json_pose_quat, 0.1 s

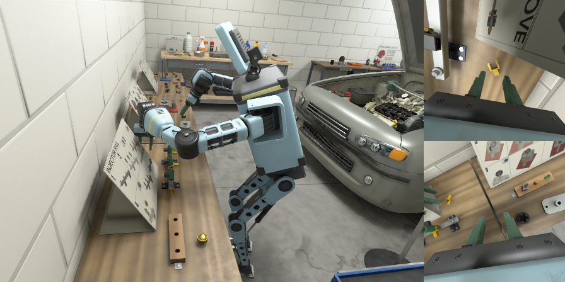R 452 -63 196, 50 1 -87, 2 -100 0, 40. L 595 179 80, 7 -2 -100, 96 26 6, 39. Base. Camera 224 1305 729, 3 -89 -45, -99 -8 8
{"right": {"position": [0.452, -0.063, 0.196], "rotation": [0.000, -0.966, -0.009, -0.258], "gripper": 0.040}, "left": {"position": [0.595, 0.179, 0.080], "rotation": [0.032, 0.609, 0.792, 0.013], "gripper": 0.039}, "base": [0.000, 0.000, 0.000]}

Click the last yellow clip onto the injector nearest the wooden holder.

{"right": {"position": [0.452, -0.062, 0.196]}, "left": {"position": [0.609, 0.167, 0.058], "rotation": [0.007, 0.497, 0.867, 0.005]}}
